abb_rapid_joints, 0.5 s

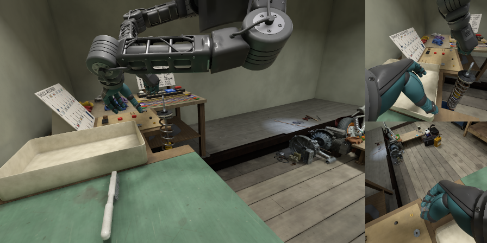R joints 80 21 -110 96 98 -85 -50, 355 -110 1045, 1 -67 -74, -68 54 -49, 11, tips 14 31 124, 24 56 125, 6 59 126, -10 43 56. L joints 28 32 -35 84 84 -75 -29, 480 128 1032, -43 -25 -87, -51 86 0, 91, tips 15 6 124, 21 -99 125, 4 -100 125, -13 -99 121. Torso joints 571. Base. Camera 517 737 1182, -33 -88 -35, -93 37 -7
T_ROB_R: MoveAbsJ [79.5,21.1,-110.4,95.7,98.0,-85.3,-50.0], vmax, fine, tool0;
T_ROB_R: g_MoveTo 11.5;
T_ROB_R: Set_thumb [13.8,30.8,124.5];
T_ROB_R: Set_index [23.7,55.7,125.0];
T_ROB_R: Set_middle [6.0,58.8,125.7];
T_ROB_R: Set_ring [-10.1,42.9,55.7];
T_ROB_L: MoveAbsJ [27.7,32.3,-35.0,84.3,84.2,-75.3,-29.0], vmax, fine, tool0;
T_ROB_L: g_MoveTo 90.6;
T_ROB_L: Set_thumb [15.0,6.1,124.1];
T_ROB_L: Set_index [20.9,-99.3,125.1];
T_ROB_L: Set_middle [4.4,-99.8,124.9];
T_ROB_L: Set_ring [-12.7,-99.5,121.5];
Set_torso [571.1];
Set_base [0.0,0.0,0.0];

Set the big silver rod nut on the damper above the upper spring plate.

T_ROB_R: MoveAbsJ [78.2,19.3,-105.9,97.4,102.2,-89.4,-76.6], vmax, fine, tool0;
T_ROB_R: g_MoveTo 0.1;
T_ROB_R: Set_thumb [13.8,43.6,120.6];
T_ROB_R: Set_index [22.6,50.9,123.3];
T_ROB_R: Set_middle [5.7,50.2,122.1];
T_ROB_R: Set_ring [-10.1,43.0,55.6];
T_ROB_L: Set_thumb [14.9,6.3,124.2];
T_ROB_L: Set_index [20.9,-99.5,125.2];
T_ROB_L: Set_middle [4.5,-100.1,125.1];
T_ROB_L: Set_ring [-12.7,-99.4,121.5];
Set_base [-0.1,0.0,0.0];
